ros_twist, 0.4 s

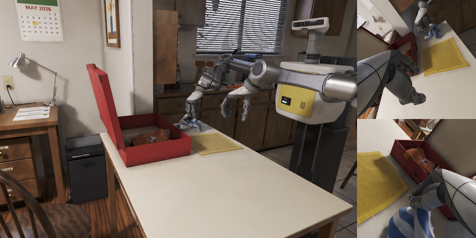R 512 -364 116, 0 0 -100, 92 38 0, 0, tips 17 44 136, 27 55 136, 6 55 136, -11 51 132. L 512 53 233, 0 0 -100, -36 93 0, 59, tips 12 -13 135, 25 -89 135, 7 -89 136, -11 -89 132. Base. Camera 1116 864 522, -36 -88 -30, -93 37 3

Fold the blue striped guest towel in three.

right_twist: {linear: {x: 0.032, y: -0.017, z: 0.060}, angular: {x: 0.00, y: 0.00, z: 0.28}}
right_gripper: {position: 0.000}
right_thumb: {thumb_x: 0.000, thumb_y: 0.000, thumb_z: 0.000}
right_index: {index_x: 0.000, index_y: 0.000, index_z: 0.000}
right_middle: {middle_x: -0.001, middle_y: -0.002, middle_z: 0.002}
right_ring: {ring_x: 0.000, ring_y: 0.000, ring_z: 0.000}
left_twist: {linear: {x: 0.000, y: 0.000, z: 0.000}, angular: {x: 0.00, y: 0.00, z: 0.00}}
left_gripper: {position: 0.060}
left_thumb: {thumb_x: 0.000, thumb_y: 0.000, thumb_z: 0.000}
left_index: {index_x: 0.000, index_y: 0.000, index_z: 0.000}
left_middle: {middle_x: 0.000, middle_y: 0.000, middle_z: 0.000}
left_ring: {ring_x: 0.000, ring_y: 0.000, ring_z: 0.000}
cmd_vel: {linear: {x: 0.000, y: 0.000}, angular: {z: 0.000}}
